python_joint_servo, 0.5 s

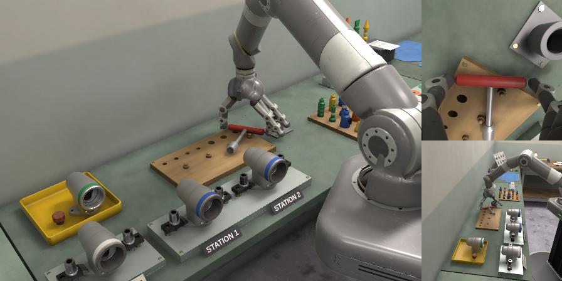R joints 30 54 -19 79 4 59 106, 545 -438 861, 0 0 -100, -100 -8 0, 130, tips 0 -77 176, 30 125 157, 0 76 179, -30 124 157. Torso joints 777. Camera 28 748 1567, 42 -76 -50, -89 -46 -5
arm.servo_j([0.524, 0.944, -0.329, 1.372, 0.065, 1.029, 1.842])
arm.gripper.move(0.130)
arm.move_thumb(0.000, -0.077, 0.176)
arm.move_index(0.030, 0.125, 0.157)
arm.move_middle(0.000, 0.076, 0.179)
arm.move_ring(-0.030, 0.124, 0.157)
torso.move(0.777)

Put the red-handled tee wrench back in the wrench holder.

arm.servo_j([0.525, 0.946, -0.329, 1.373, 0.067, 1.025, 1.842])
arm.gripper.move(0.115)
arm.move_thumb(0.000, -0.072, 0.176)
arm.move_index(0.030, 0.125, 0.156)
arm.move_middle(0.000, 0.065, 0.178)
